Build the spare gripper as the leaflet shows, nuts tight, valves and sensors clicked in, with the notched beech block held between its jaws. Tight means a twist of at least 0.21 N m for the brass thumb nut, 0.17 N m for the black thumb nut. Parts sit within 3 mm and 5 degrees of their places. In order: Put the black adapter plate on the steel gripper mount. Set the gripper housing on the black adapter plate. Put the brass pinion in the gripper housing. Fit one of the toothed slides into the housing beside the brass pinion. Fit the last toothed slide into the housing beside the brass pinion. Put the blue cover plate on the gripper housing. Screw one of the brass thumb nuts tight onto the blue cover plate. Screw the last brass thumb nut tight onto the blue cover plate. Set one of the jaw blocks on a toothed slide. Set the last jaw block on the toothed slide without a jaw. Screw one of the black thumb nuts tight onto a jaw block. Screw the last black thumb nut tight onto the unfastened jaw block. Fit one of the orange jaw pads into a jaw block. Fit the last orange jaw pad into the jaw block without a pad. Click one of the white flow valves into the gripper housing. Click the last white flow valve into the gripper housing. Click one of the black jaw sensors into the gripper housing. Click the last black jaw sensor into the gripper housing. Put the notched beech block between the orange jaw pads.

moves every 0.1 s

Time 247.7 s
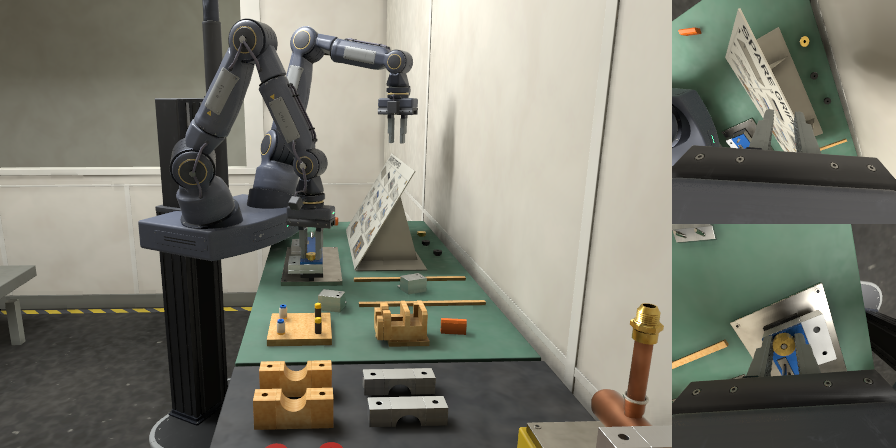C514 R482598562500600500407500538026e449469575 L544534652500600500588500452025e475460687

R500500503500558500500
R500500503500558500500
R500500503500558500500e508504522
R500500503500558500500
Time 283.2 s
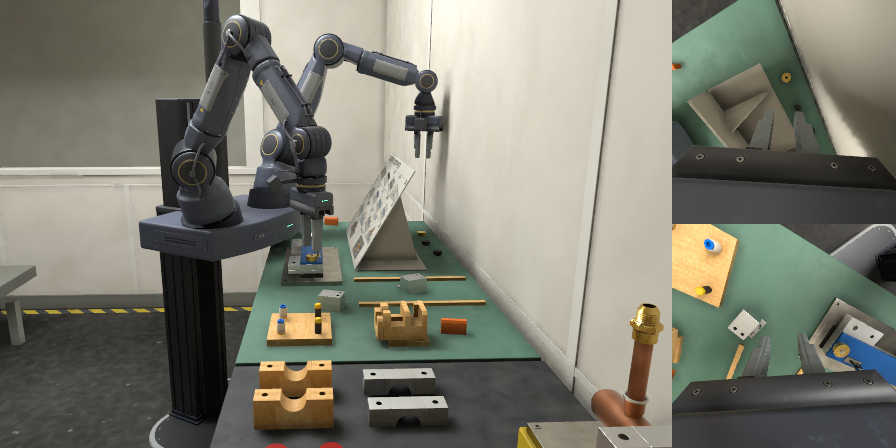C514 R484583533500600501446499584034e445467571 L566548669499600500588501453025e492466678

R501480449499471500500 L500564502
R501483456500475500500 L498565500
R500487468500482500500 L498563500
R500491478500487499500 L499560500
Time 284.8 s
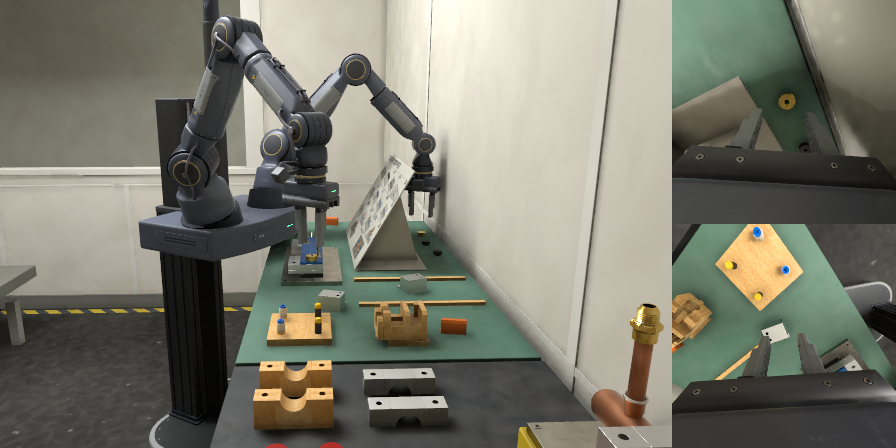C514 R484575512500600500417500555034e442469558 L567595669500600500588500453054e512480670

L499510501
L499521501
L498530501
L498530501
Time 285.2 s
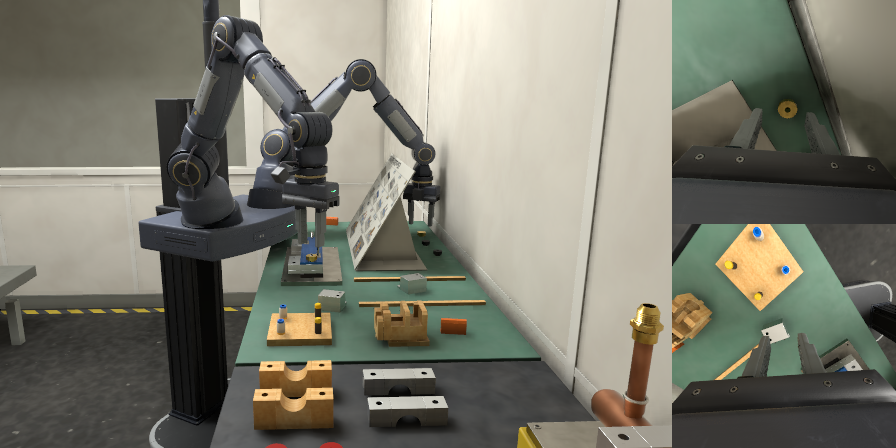C514 R484575512500600500417500555034e442469558 L567604670500600500588500453054e516484669

L498526501
L498519501
L499509500
hold
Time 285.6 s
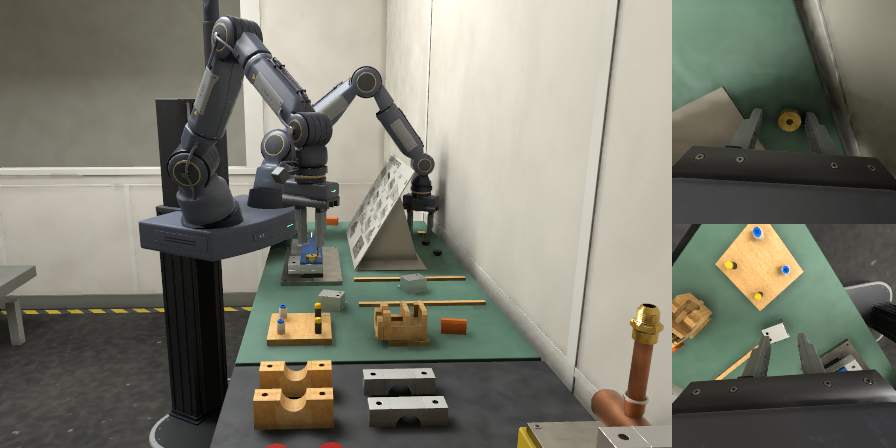C514 R484575512500600500417500555034e442469558 L566611670500600500588500453054e520489669

hold
L499499501
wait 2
L499499500500500500460
L499499500500500500460
L499499500500500500460
hold
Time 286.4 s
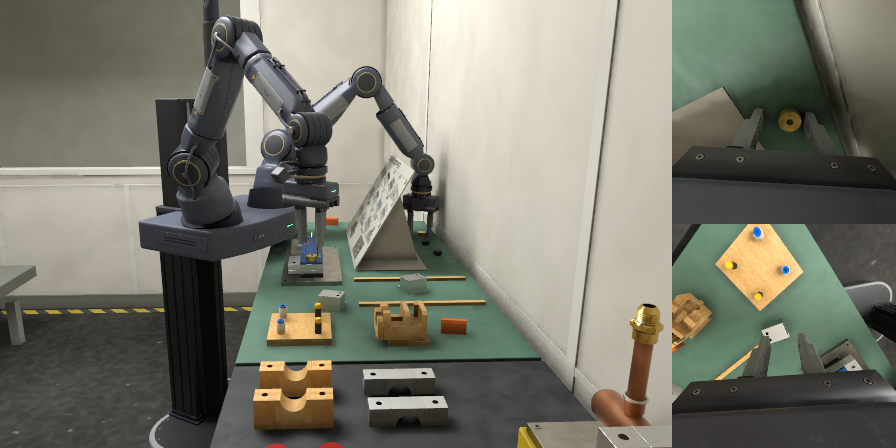C514 R484575512500600500417500555034e442469558 L566611670500600500588500453051e520489669

L499499500500500500460
L499499500500500500470
hold
hold
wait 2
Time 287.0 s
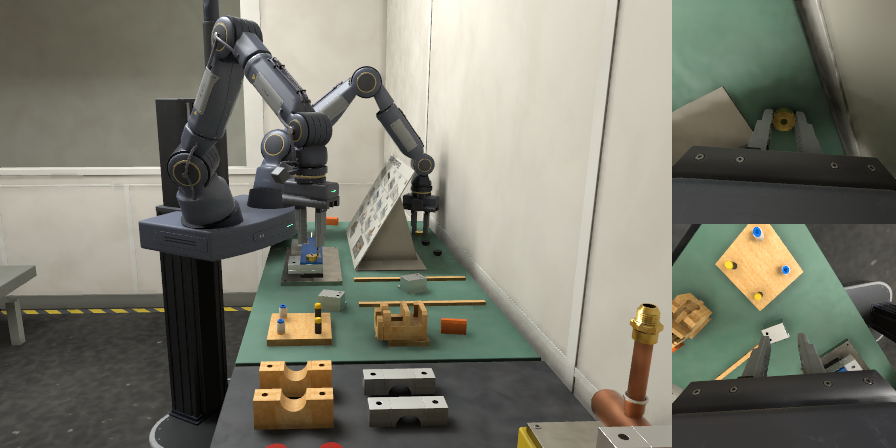C514 R484575512500600500417500555034e442469558 L566611670500600500588500453027e520489669

L499487501
L499473501
L499456500
L499445499
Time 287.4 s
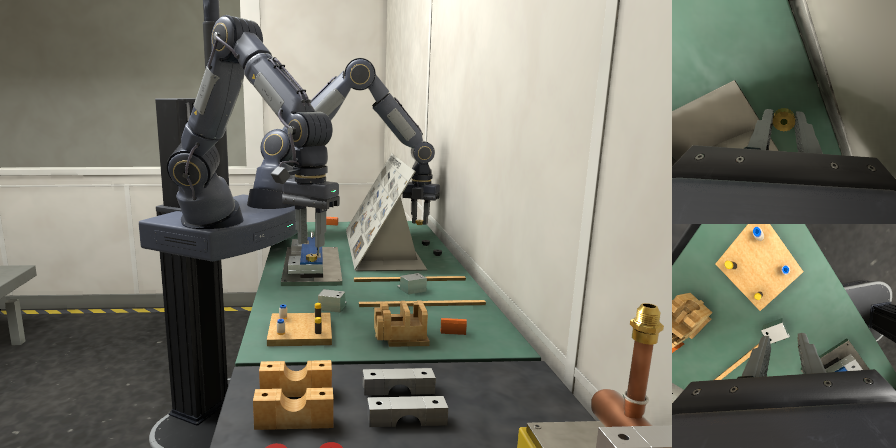C514 R484574512500600500417500555034e442469558 L566599670500600500588500453027e515483670

L499437500
L500433500
L499432500
L499434500
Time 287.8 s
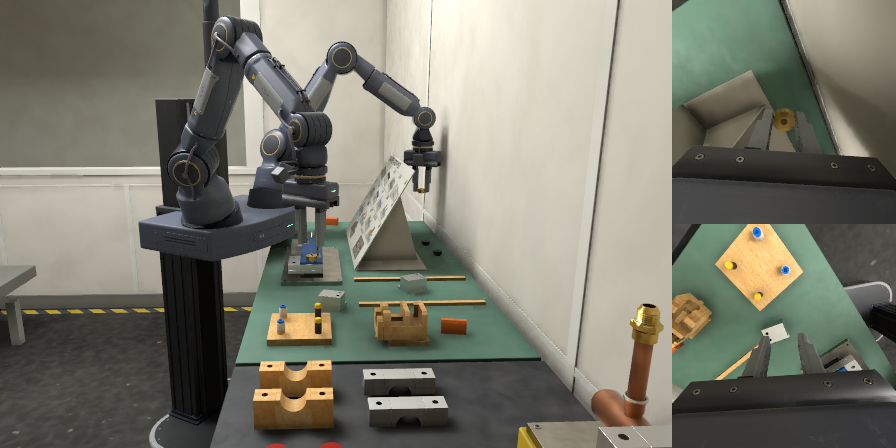C514 R484575512500600500417500555034e442469558 L566572670500600500588500453027e502472673

L499434500
L498433500
L492435496
L483441490
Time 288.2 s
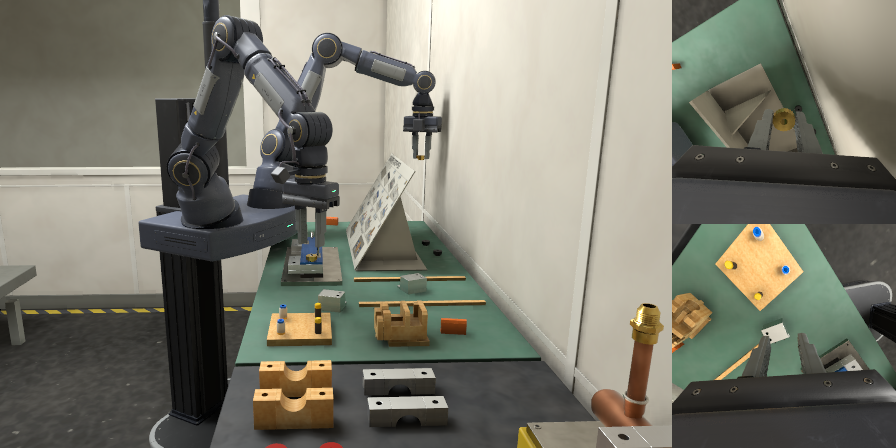C514 R484575512500600500417500555034e442469558 L564545669500600500588500453027e491465678

L467459480
L453479471
L444492466
L443499466
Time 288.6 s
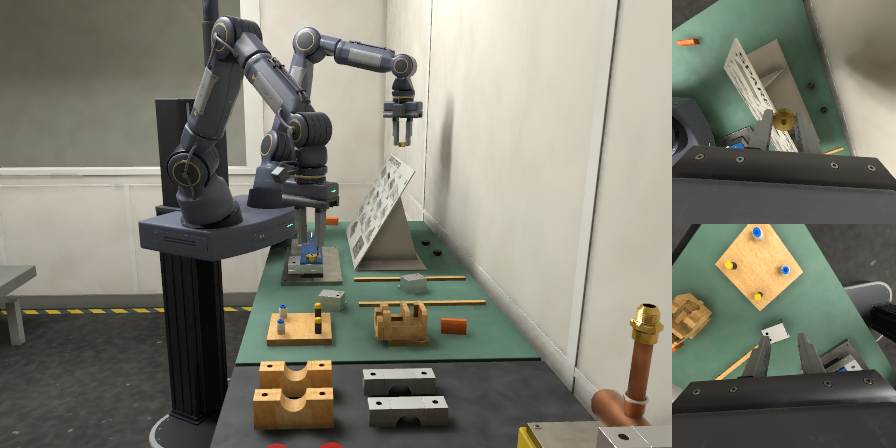C514 R484574512500600500417500555034e442469558 L546537657500600500588500453027e477461686

L444506467
L443513466
L447524468
L451533470
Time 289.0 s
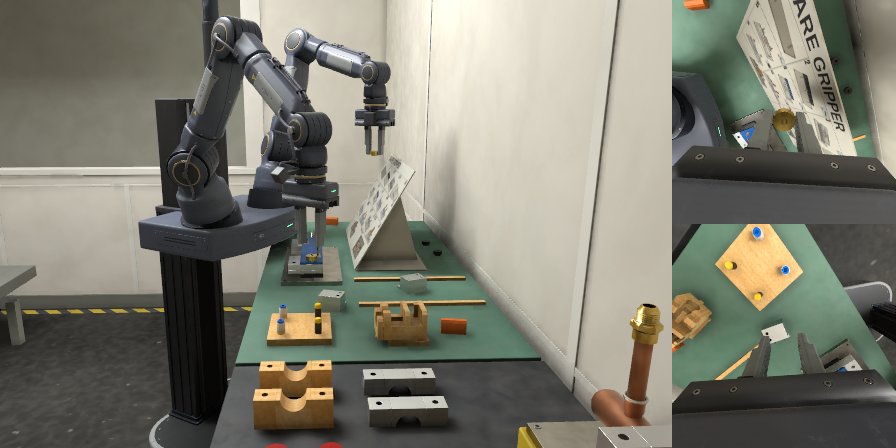C514 R484574512500600500417500555034e442469558 L526542645500600501588500453027e470461695

L454539471
L455540472
L455541473
L454541472
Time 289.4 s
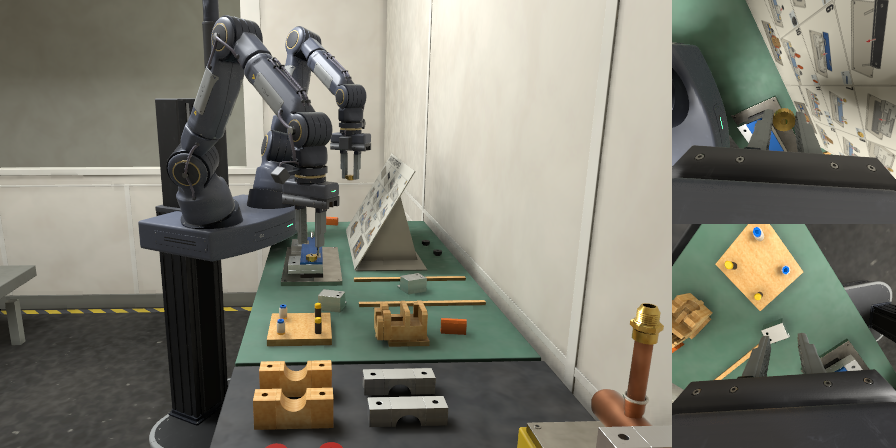C514 R484575512500600500417500555034e442469558 L506561632500600501588500453027e471460690

L455540472
L454541472499501500500
L456540473
L459538475499500500500
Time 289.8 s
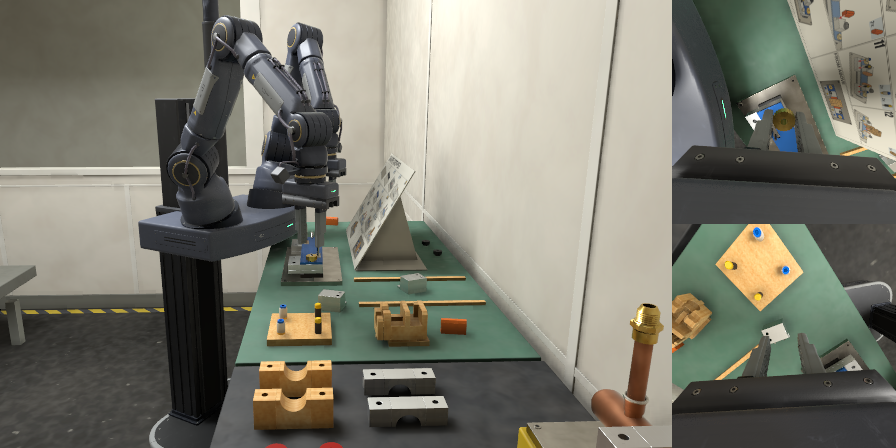C514 R484575512500600500417500555034e442469558 L490576622500600501588500453027e473459672

L468537481
L478535487
L489528493
L496521498
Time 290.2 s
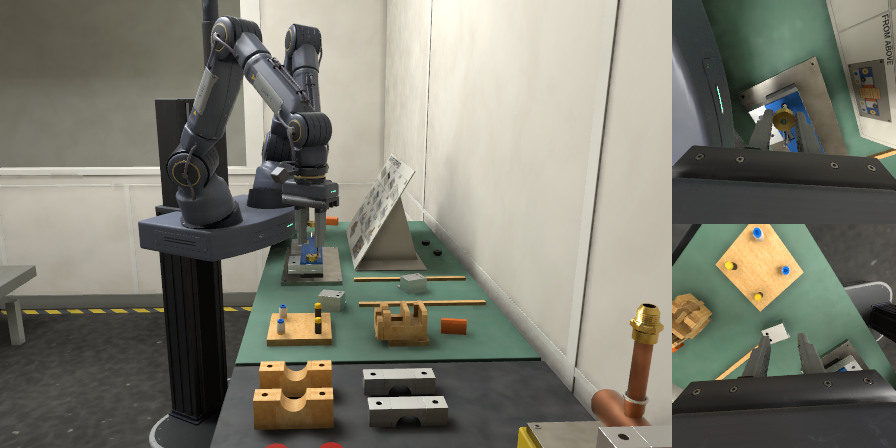C514 R484575511500600500417500555034e442469558 L480590616500600501588500453027e473462652

L499511501
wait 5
L500500501
hold
L500500501
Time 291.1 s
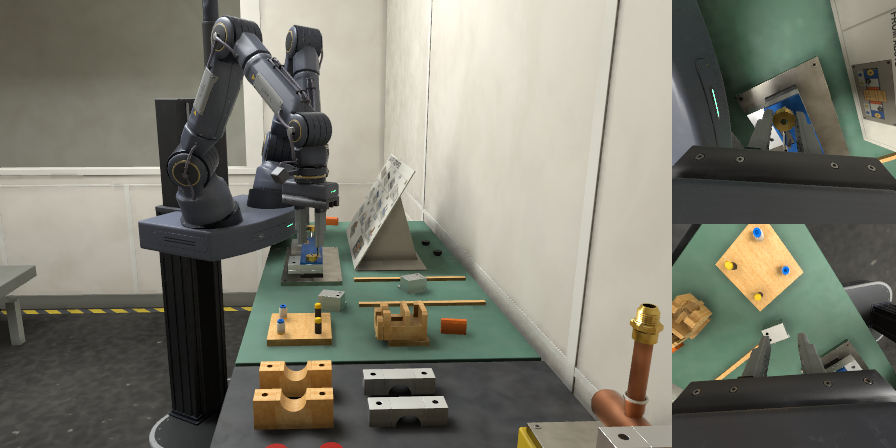C514 R484575512500600500417500555034e442469558 L480593616500600500588500453027e474463649

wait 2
L500500501
L500501501
L499503501501500500500
L499504501
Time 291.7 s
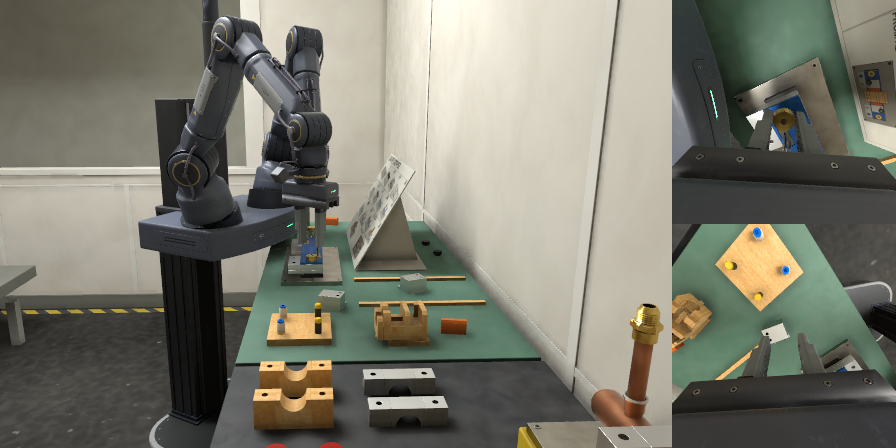C514 R484575512500600500417500555034e442469558 L480594616500600501588500453027e474464648

L499504501500500500500
L500505501
L499505501
L499505501
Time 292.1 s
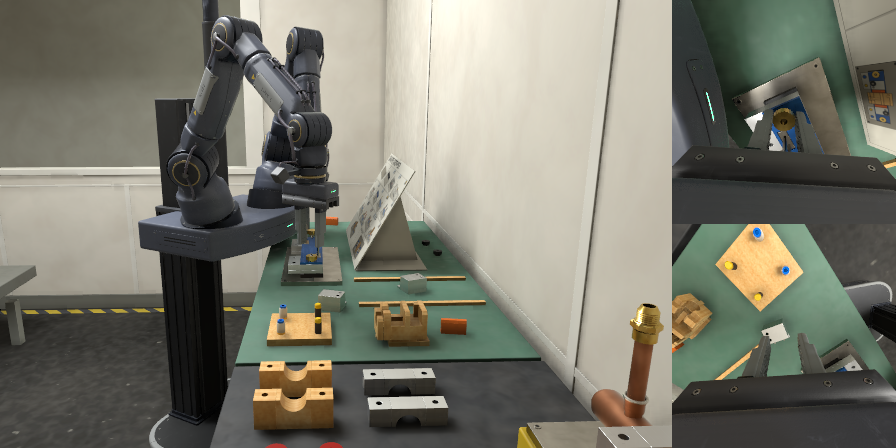C514 R484575511500600500417500555034e442469558 L480596616500600501588500453027e475465645

L499505501
L500505501
L500504501
L500499501
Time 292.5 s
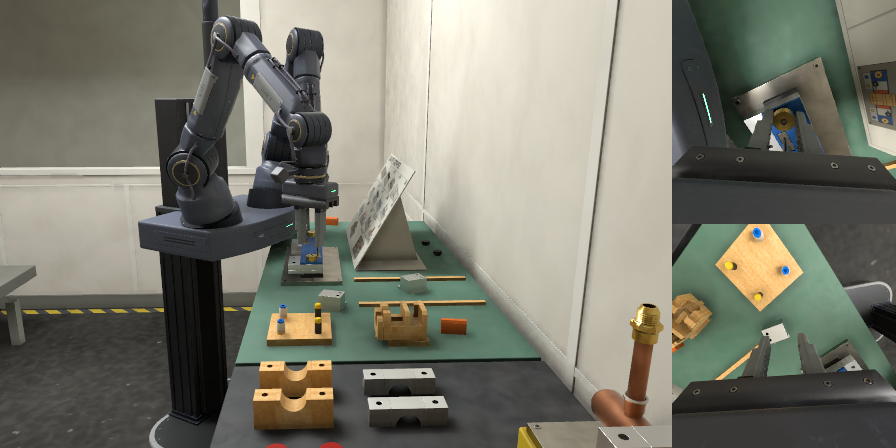C514 R484574512500600500417500555034e442469558 L480597616500600501588500453027e475465643

hold
hold
hold
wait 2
L500500502500523500500
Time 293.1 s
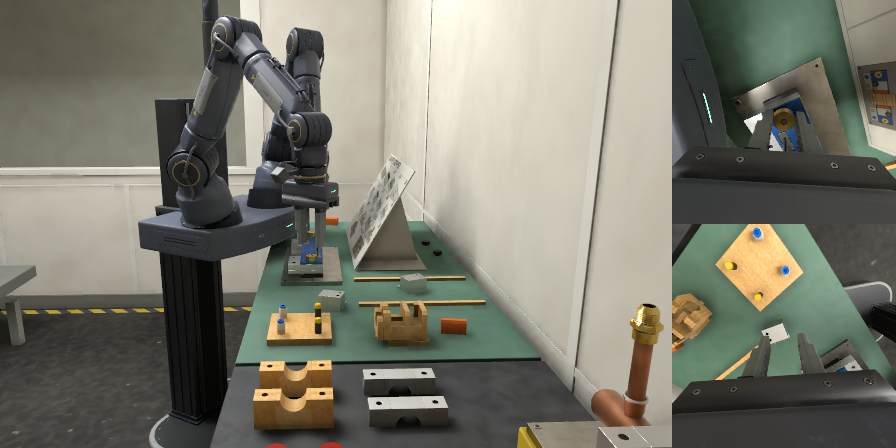C514 R484575511500600500417500555034e442469558 L480597616500600501587500451027e475465643

L500500502500545500500
L499500502500557501500
L499500502500557501500
L499500502500558501500
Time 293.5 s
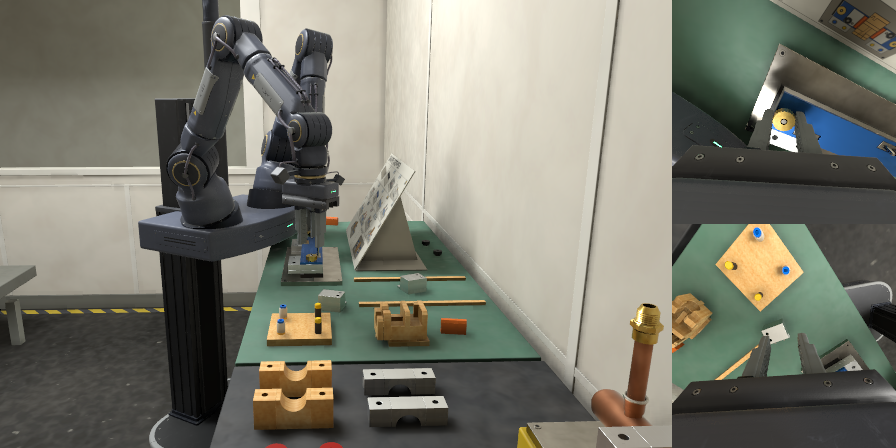C514 R484575511500600500417500555034e442469558 L480597616500600500537500407027e481466646

L499500502500558500500e524506509
L499500502500558500500
L499500502501558501500
L499500502501557501500
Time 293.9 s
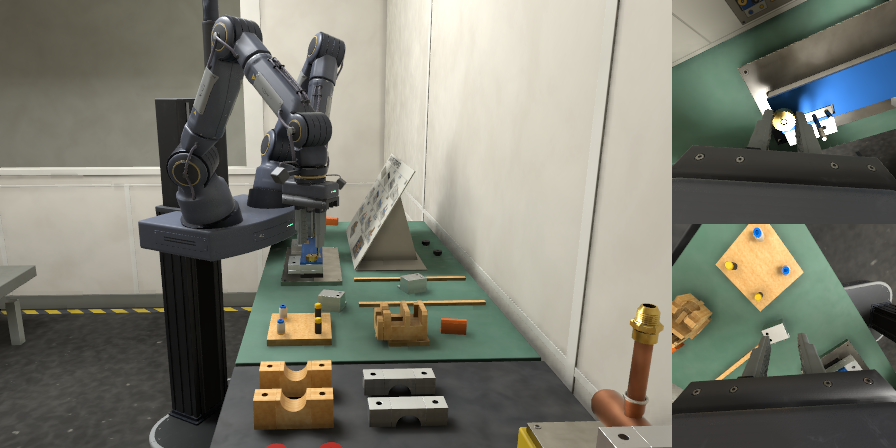C514 R484575511500600500417500555034e442469558 L480597616500600501448500414027e490469650

L499500502500558501500
L499500502500557500500
L499500502500556500500
L499500502500557501500
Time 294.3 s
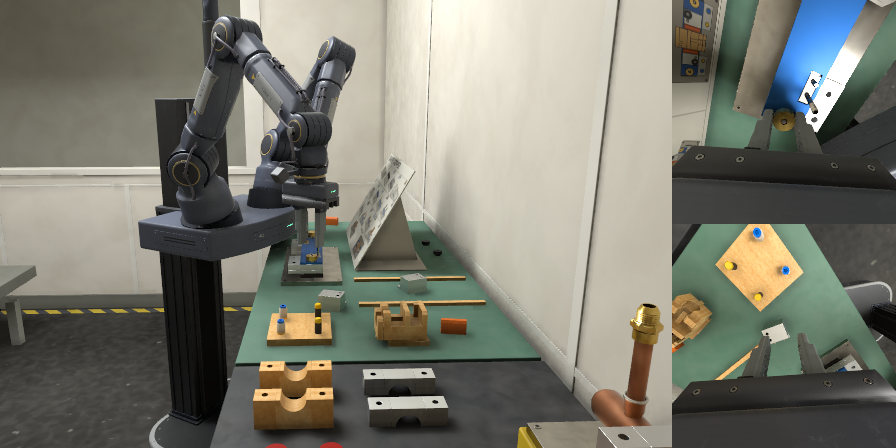C514 R484575511500600500417500555034e442469558 L480597616500600500405500469027e497472653

L499500502500557500500
L499500502500559500500
L499500502500558501500e520513509
L500500502501557501500
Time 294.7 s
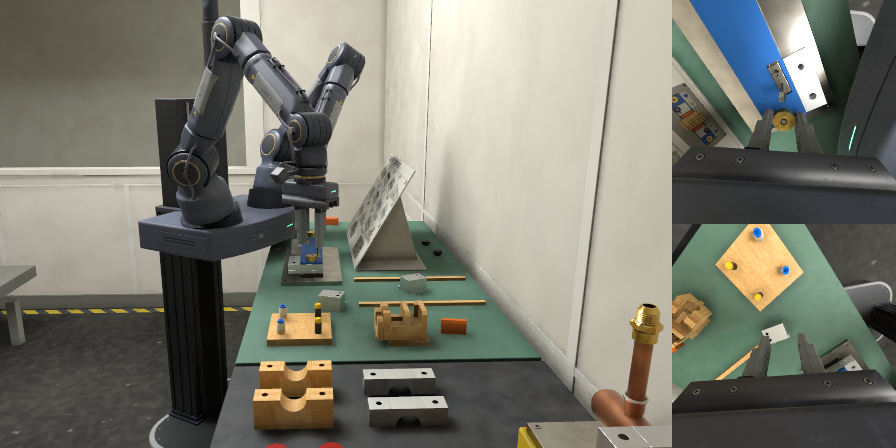C514 R484575511500600500417500555034e442469558 L480597616500600500418500557027e504476656

L500500502500557500500
L500500502500557500500
L500500502500557500500
L500500502500556500500
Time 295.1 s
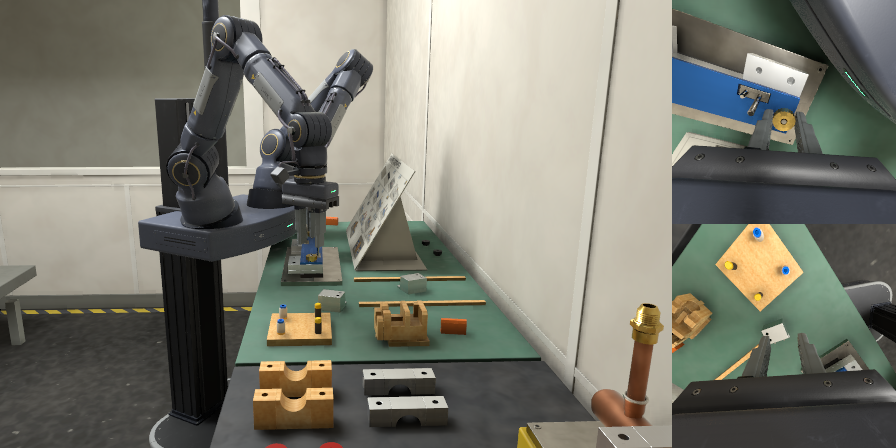C514 R484575511500600500417500555034e442469558 L480597616500600500484500599027e510480658

L500500502500557500500e516514506
L500500502500557500500
L500500502500558500500
L500500502500558500500
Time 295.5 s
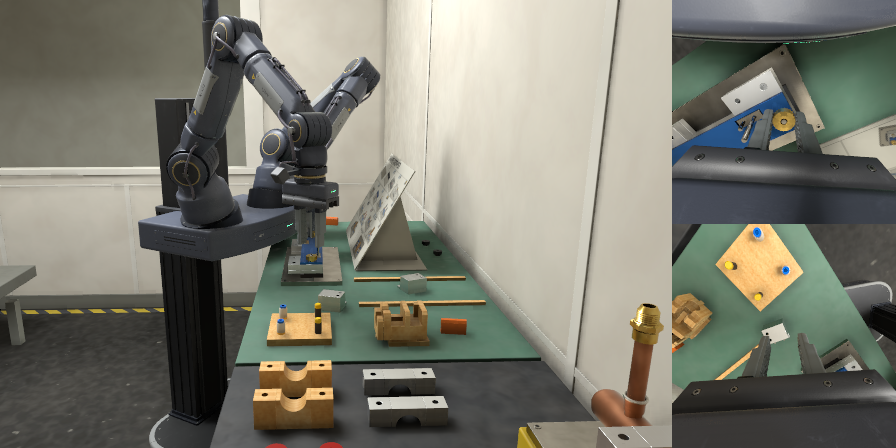C514 R484575511500600500417500555034e442469558 L480597616500600500552500585027e516485660

L500500502500558500500
L500500502500557500500e512515506
L500500502500558501500
L499500502500557501500
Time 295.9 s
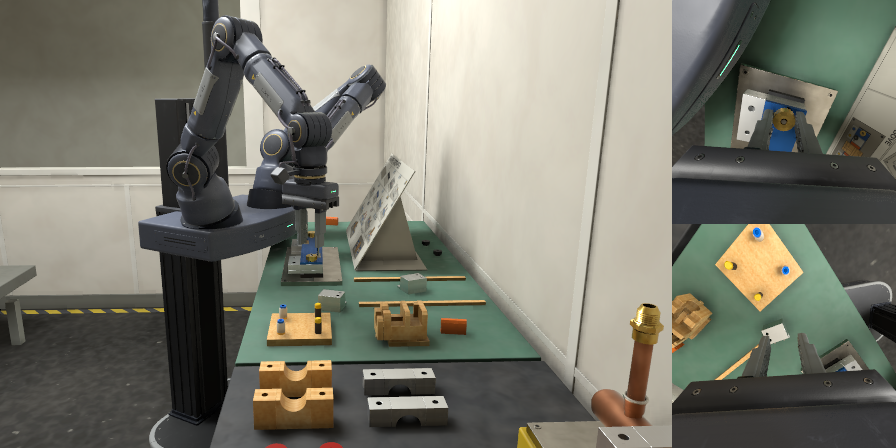C514 R484575511500600500417500555034e442469558 L480597616500600500599500510027e521491663

L499500502500554500500
L499500502500535500500
hold
hold
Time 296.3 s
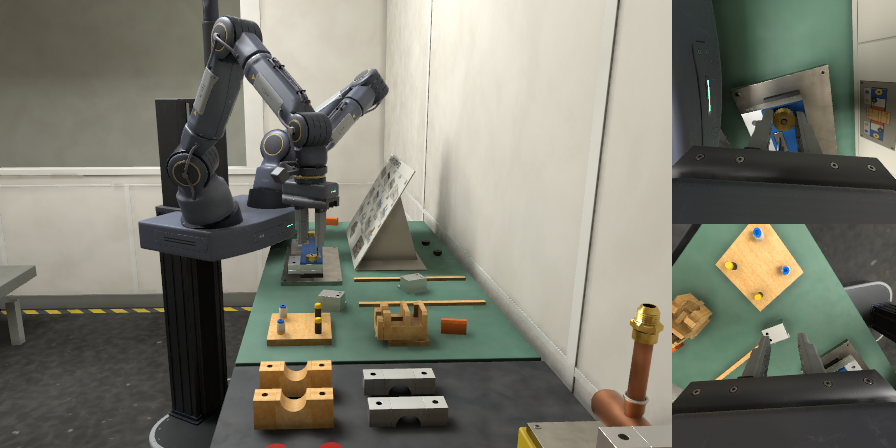C514 R484575511500600500417500555034e442469558 L480597616500600500595500469027e523493664

hold
L499500502501500500515
L499500502501500500507
hold
L499500501500499500500
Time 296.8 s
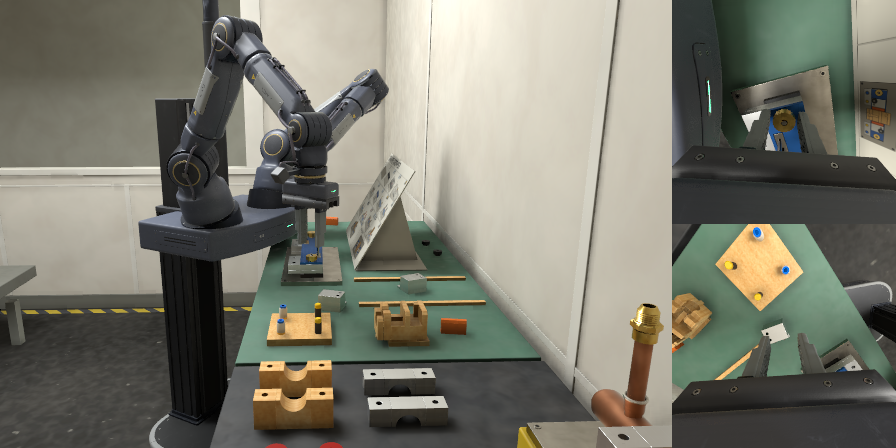C514 R484575512500600500417500555034e442469558 L480597616500600501595500469034e523494663

L499499500500487500500
L499499500500466500500
L499499500500449500500e494492498
L500500501500444499500
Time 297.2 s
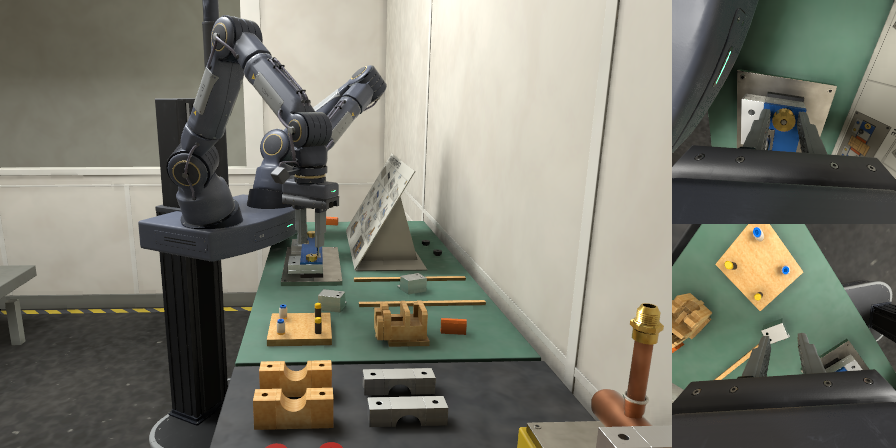C514 R484575512500600500417500555034e442469558 L480597616500600501600500510034e521491663

L500500501500444499500
L499500501500444500500
L499499500500443500500
L499499501500444500500
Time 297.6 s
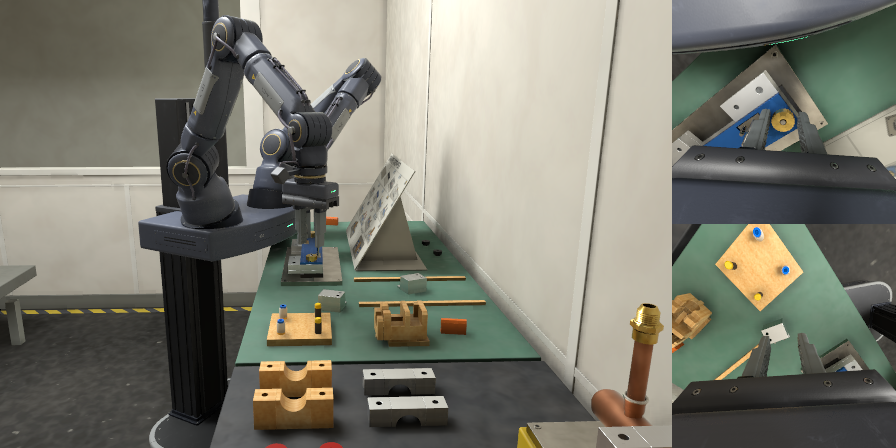C514 R484575512500600500417500555034e442469558 L480598616500600501563500578034e517486661

L499499501500443499500e490490496
L499500501500444499500
L499500500500443500500
L500499501500443500500
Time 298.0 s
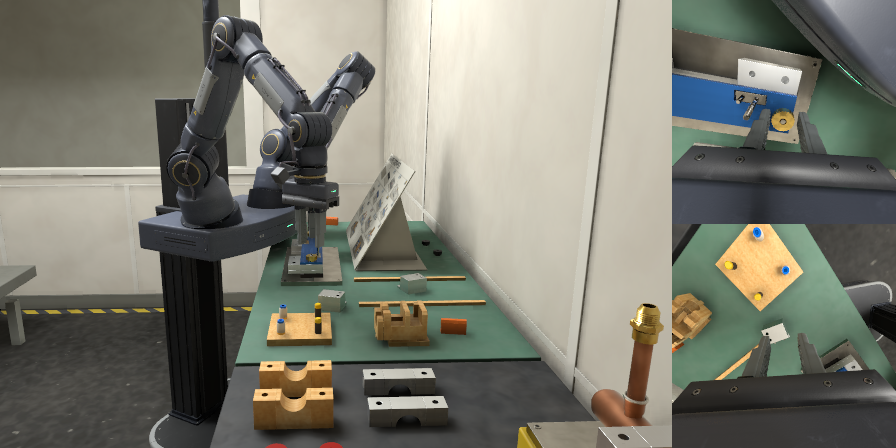C514 R484575512500600500417500555034e442469558 L480598616500600500478500597034e512482659

L500499501501443500500
L500499501501442499500
L499500500500442499500
L499500501500443499500
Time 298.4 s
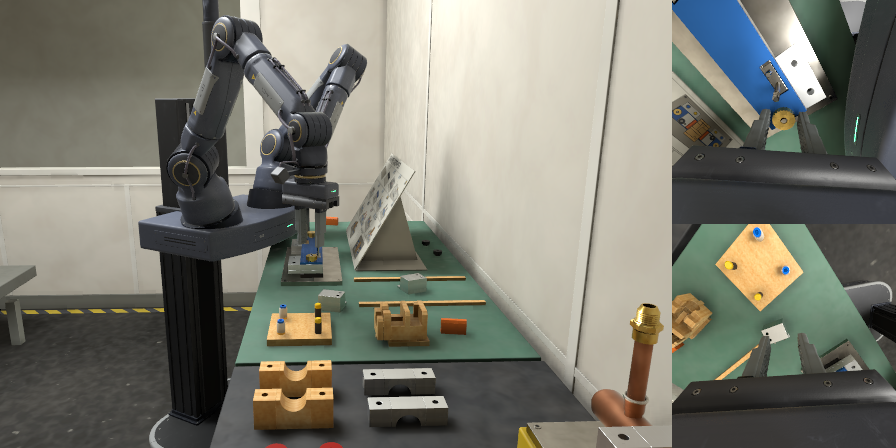C514 R484575512500600500417500555034e442469558 L480597616500600501414500550034e506477656

L499500501500443500500
L499499501500444500500e488492495
L499499500500443500500
L500500501500444500500
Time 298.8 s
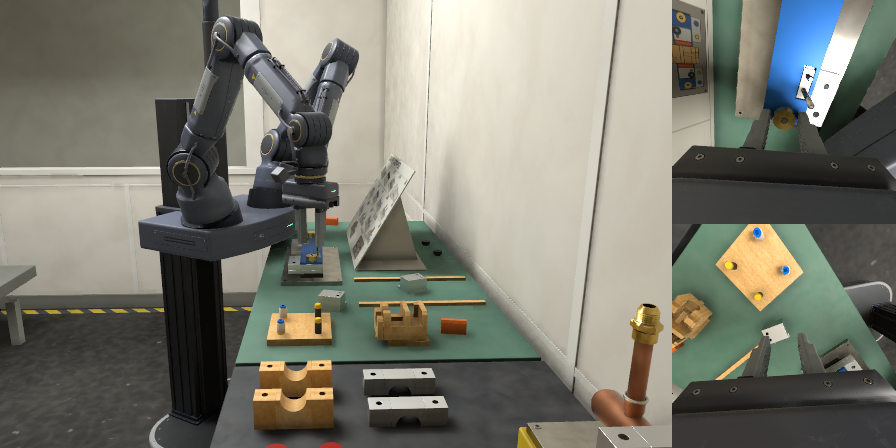C514 R484575512500600500417500555034e442469558 L480597616500600501404500473034e500473654

L500500501500443499500
L499499501500444499500
L499499501500444500500
L499500501500443500500
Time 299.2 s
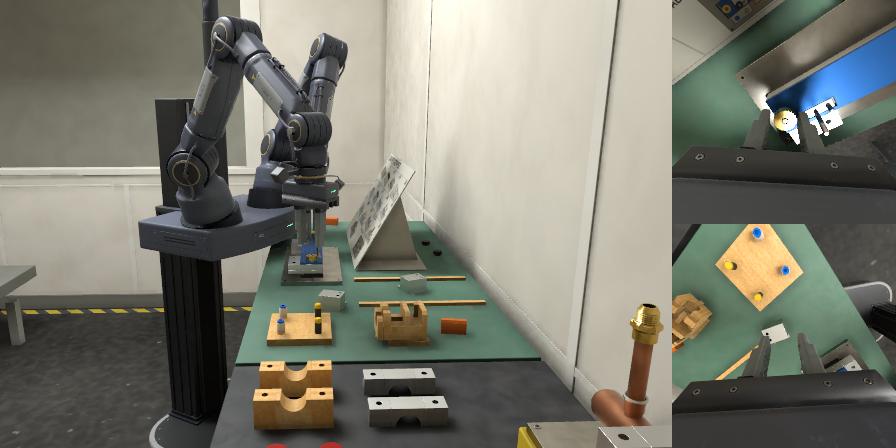C514 R484575512500600500417500555034e442469558 L480597616500600501445501417034e492469650

L500500500500444500500e484495492
L499499500500443499500
L499499501500455499500
L499499501500477500500
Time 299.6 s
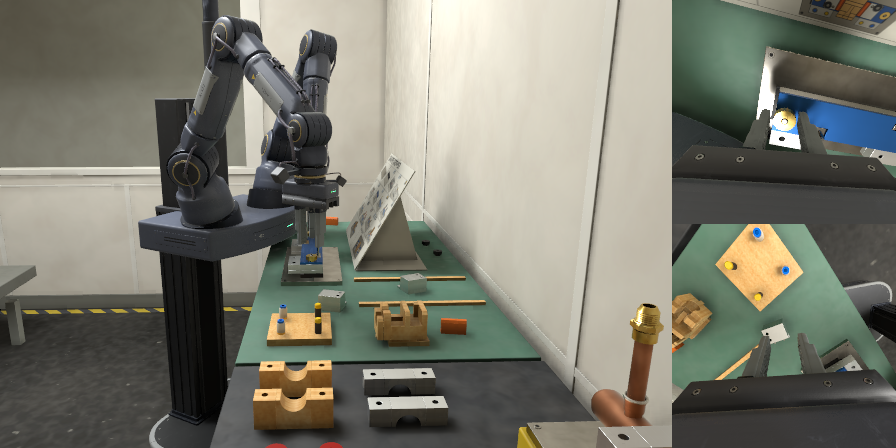C514 R484575511500600500417500555034e442469558 L480597616500600501520501402034e484467647

L500500501
hold
L499500501500501500466
hold
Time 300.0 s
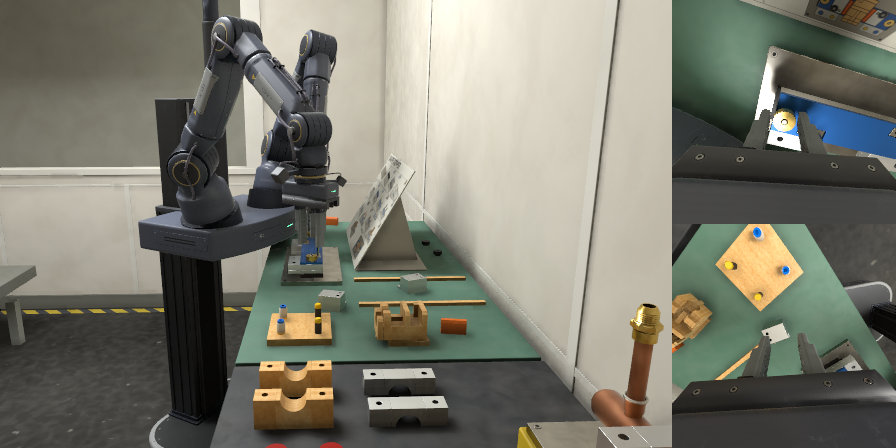C514 R484575512500600500417500555034e442469558 L480597616499600501521501402034e484467647

hold
hold
hold
hold
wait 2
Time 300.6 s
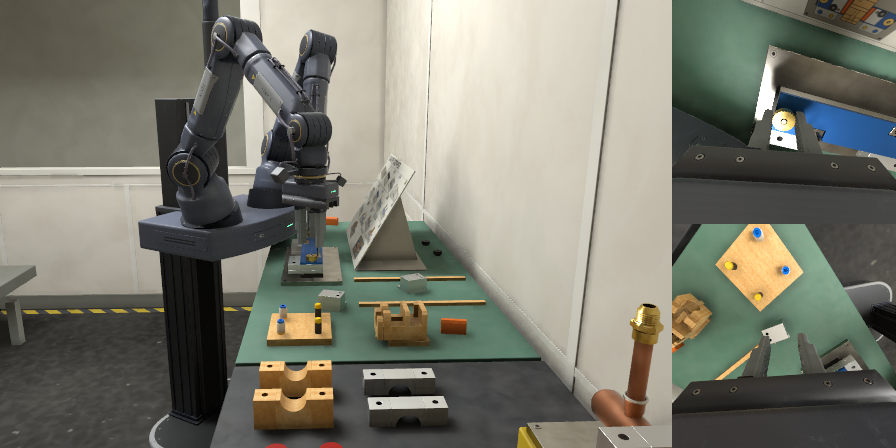C514 R484575511500600500417500555034e442469558 L480597616499600501521501402027e484467647

L500500502500522500500
L500500502500544500500
L500500502500556500500e522507510
L500500502500557500500
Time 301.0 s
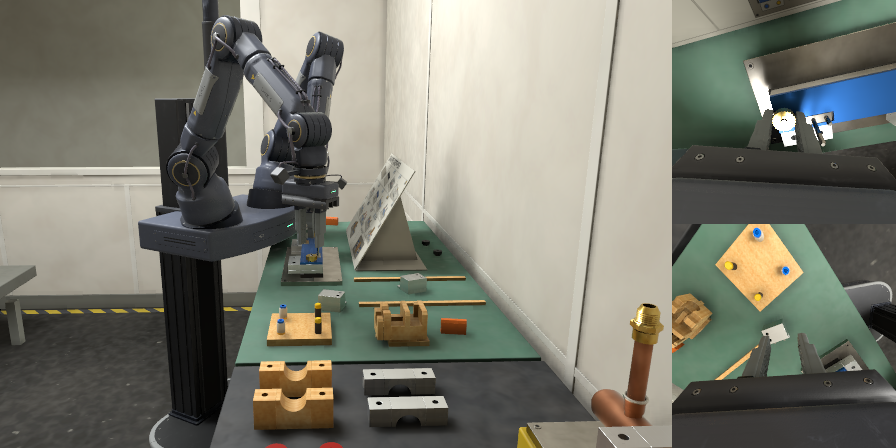C514 R484575511500600500417500555034e442469558 L480597616500600501463501407027e489469649

L499500502500557500500
L499500502500558500500
L499500502500558501500
L499500502500558501500
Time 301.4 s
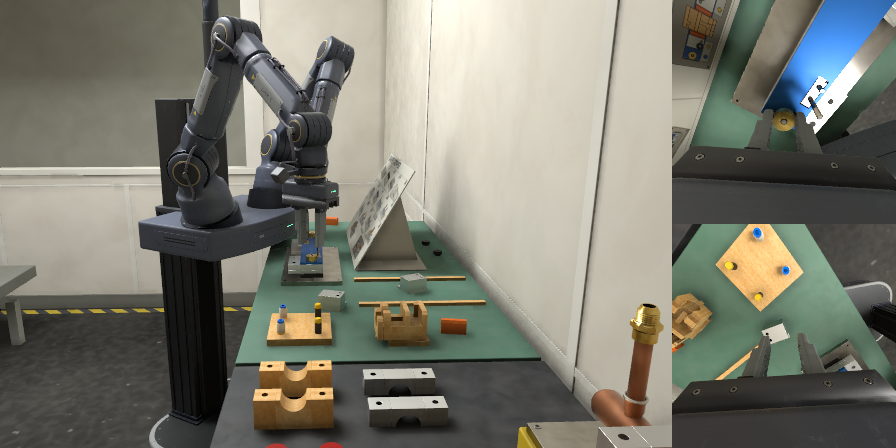C514 R484575511500600500417500555034e442469558 L480597616500600501408500462027e496472652

L499500502500556501500
L499500502500558501500
L499500502500557501500
L499500502500557501500e520513509
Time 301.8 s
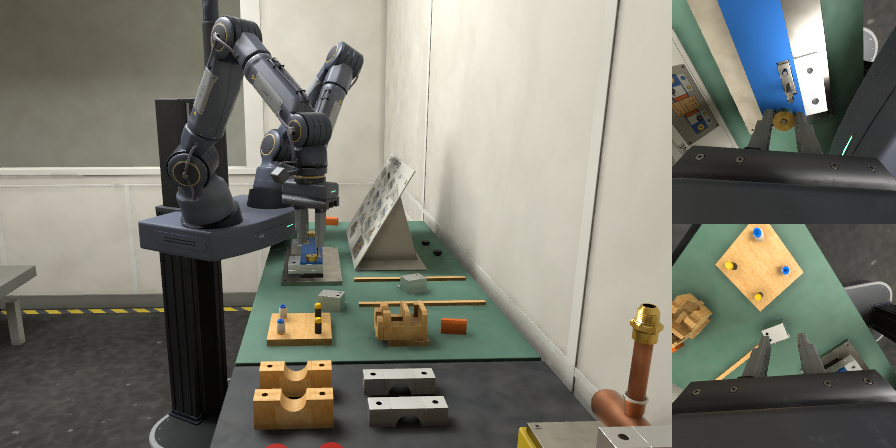C514 R484575511500600500417500555034e442469558 L480598616500600500408500540027e503475655

L499500502500557501500
L499500502500558501500
L499500502500557501500
L499500502500556500500
